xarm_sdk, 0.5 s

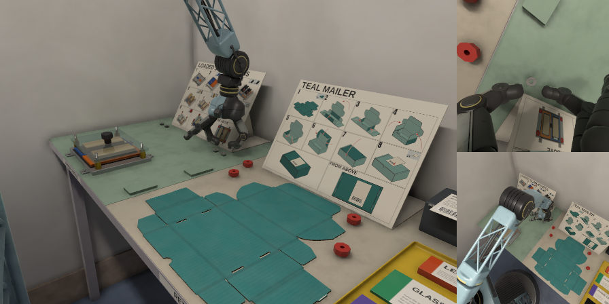R 429 -674 38, 6 7 -100, 63 77 9, 30, tips 0 -28 158, 30 125 157, 0 25 160, -30 125 156. Base. Camera -603 -370 435, 89 -28 -37, -29 -96 1
arm.set_servo_cartesian([429.3, -674.2, 37.6, 174.6, 0.1, 140.8])
arm.set_gripper_position(168)
arm.move_thumb(0.0, -28.1, 158.1)
arm.move_index(30.3, 124.5, 157.0)
arm.move_middle(0.0, 25.4, 159.8)
arm.move_ring(-30.3, 124.9, 156.4)
base.move(0.0, 0.0, 0.0)

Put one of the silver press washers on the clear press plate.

arm.set_servo_cartesian([429.5, -673.6, 21.7, 174.6, 0.2, 140.8])
arm.set_gripper_position(166)
arm.move_thumb(0.0, -27.8, 158.4)
arm.move_index(30.3, 125.2, 157.2)
arm.move_middle(0.0, 25.9, 159.8)
arm.move_ring(-30.3, 125.0, 156.6)
base.move(0.1, 0.0, 0.0)
